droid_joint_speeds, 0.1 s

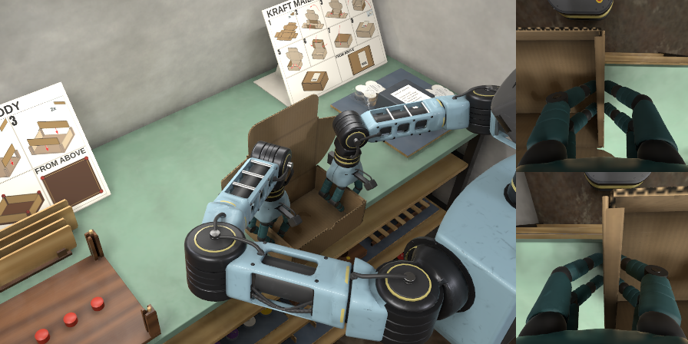R joints 70 30 -85 93 -107 86 153, 472 -92 822, 0 -1 -100, -1 100 -1, 6, tips 19 -4 128, 19 18 128, -19 19 129, -19 -4 129. L joints 88 39 -99 100 -94 80 152, 471 141 865, 0 0 -100, -1 100 0, 2, tips 19 7 131, 19 -11 131, -19 -11 131, -19 8 130. Torso joints 666. Base. Camera -136 660 1808, 57 -46 -69, -63 -78 0

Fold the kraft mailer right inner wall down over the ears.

[0.00, 0.00, 0.00, 0.00, 0.00, 0.00, 0.00, 0.89, 0.000, 0.000, 0.000, 0.000, 0.000, 0.000, 0.000, 0.000, 0.000, 0.000, 0.000, 0.000, 0.00, 0.00, 0.00, 0.00, 0.00, 0.00, 0.00, 1.00, 0.000, 0.000, 0.000, 0.000, 0.000, 0.000, 0.000, 0.000, 0.000, 0.000, 0.000, 0.000, 0.000, 0.000, 0.000, 0.00]
